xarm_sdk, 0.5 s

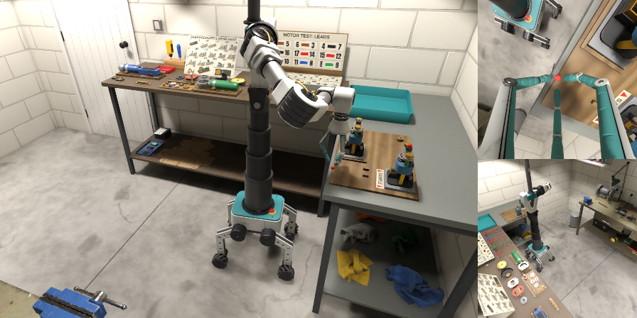R 369 -212 895, 0 -1 -100, 99 -14 0, 30, tips 0 -22 200, 19 11 199, -18 11 199. Base. Camera 248 -1418 1658, -21 81 -54, 97 23 -2
arm.set_servo_cartesian([369.3, -212.4, 894.5, -180.0, 0.3, 82.2])
arm.set_gripper_position(147)
arm.move_thumb(0.0, -21.9, 199.6)
arm.move_index(18.5, 10.7, 199.2)
arm.move_middle(-18.5, 10.7, 199.2)
base.move(0.0, 0.0, 0.0)

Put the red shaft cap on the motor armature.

arm.set_servo_cartesian([369.0, -211.7, 876.7, -180.2, 0.2, 82.2])
arm.set_gripper_position(141)
arm.move_thumb(0.0, -19.3, 199.6)
arm.move_index(17.1, 9.7, 199.2)
arm.move_middle(-17.0, 9.8, 199.1)
